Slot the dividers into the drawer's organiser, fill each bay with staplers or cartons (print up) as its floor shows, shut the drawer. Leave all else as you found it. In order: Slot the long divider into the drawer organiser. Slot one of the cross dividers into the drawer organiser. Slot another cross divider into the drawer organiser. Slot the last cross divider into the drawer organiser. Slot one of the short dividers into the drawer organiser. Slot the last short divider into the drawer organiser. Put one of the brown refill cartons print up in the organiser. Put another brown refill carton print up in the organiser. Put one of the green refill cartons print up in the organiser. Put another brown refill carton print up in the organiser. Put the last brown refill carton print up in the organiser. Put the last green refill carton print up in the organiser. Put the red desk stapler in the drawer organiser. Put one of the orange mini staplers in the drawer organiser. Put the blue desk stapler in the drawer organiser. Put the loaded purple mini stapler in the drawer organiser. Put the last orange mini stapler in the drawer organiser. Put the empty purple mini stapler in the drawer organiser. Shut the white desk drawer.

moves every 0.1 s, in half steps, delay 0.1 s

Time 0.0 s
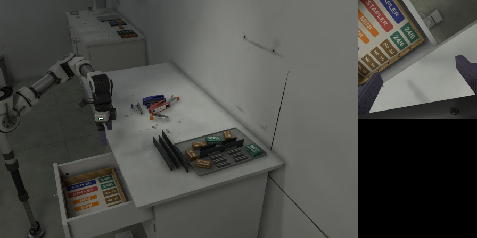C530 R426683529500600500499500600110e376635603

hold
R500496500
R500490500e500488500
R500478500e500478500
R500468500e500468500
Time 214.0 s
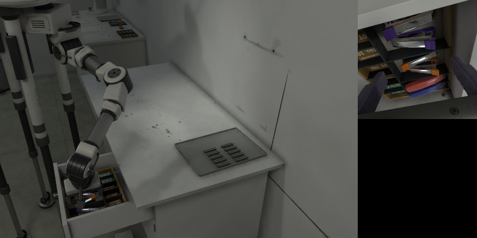C530 R414708472484591538407500462096e444622531

R461482496506564499500
R454494495505576497460
R449500495505580497467
R448502493505580497463
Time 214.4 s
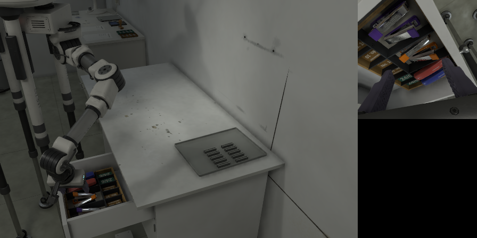C530 R406702471503590543400501506065e436618524

R447502491505580497500
R448502489505580497474
R452506487505578497500
R457514489504576498486
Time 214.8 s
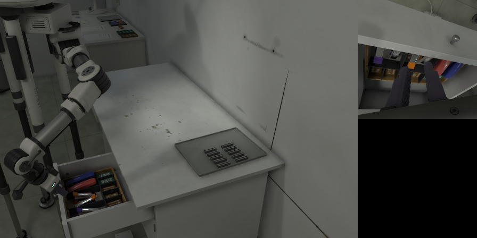C530 R395703469530588537421501562014e424616516

R463526491504564498500
R467538491504546498500
R475566494502524499500
R484590499500508500500
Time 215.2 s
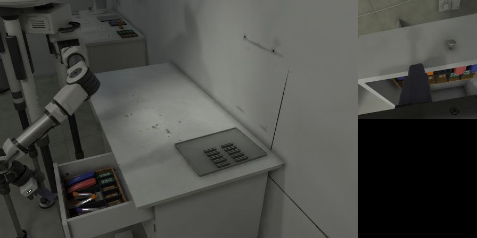C530 R387708467546586521458500591000e416616512

R494588501
R498566501
R500536500
hold
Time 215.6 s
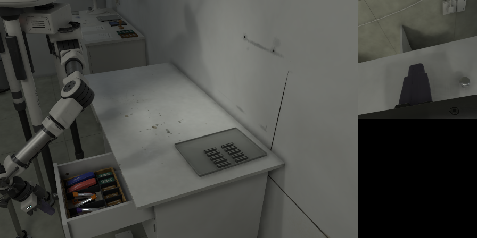C530 R384725467546586520461500592000e410627511

hold
hold
R500500500
R503500501
R517500508
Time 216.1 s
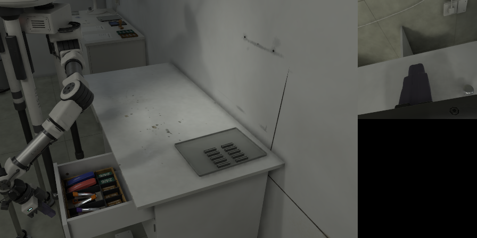C530 R384727467546587519461500592000e410628511

R530500513502500499500
R537500514503500497500
R538500516503500492500
R552500522505500487500
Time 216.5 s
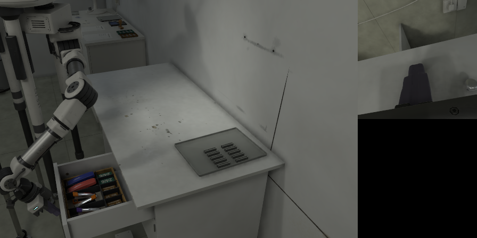C530 R389727469547586520462500592000e414627512

R573500530508500479500
R587500535511500475500
R590498538512498473500
R594498536511498471500
